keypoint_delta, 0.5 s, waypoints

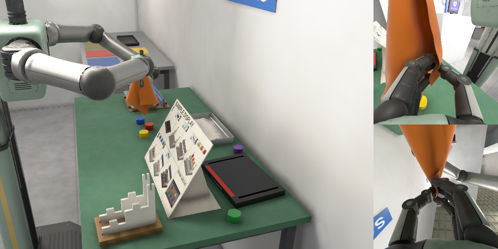R -206 415 1531, -20 17 96, -98 -1 -20, 0, tips 0 -7 146, 23 -1 145, 0 10 149, -23 -1 145. L -240 567 1576, -27 9 -96, -96 0 27, 0, tips 0 9 146, 23 2 145, 0 -7 149, -23 3 145. Base. Camera 1617, 0 43 90, 100 -1 0

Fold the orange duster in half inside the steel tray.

R504496498496522495496522494t500509496i500500500m500491497r500500500 L481488521525518494535519497t500492496i500500500m500509497r500500500
